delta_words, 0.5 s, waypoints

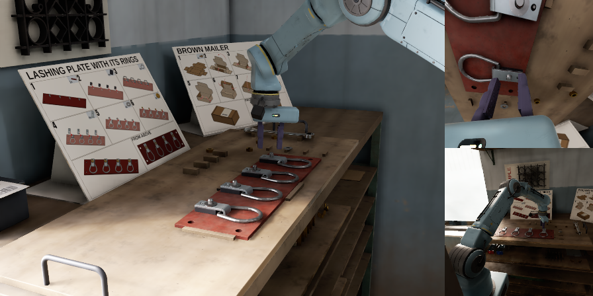R 90 298 1129, -5 100 -6, -100 -5 3, 33. Base. Camera 1187, 0 26 96, 100 2 0

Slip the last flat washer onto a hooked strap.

R right 53 down 9 away 123 tipaway 3 cw 23 tipright 4 B500500500
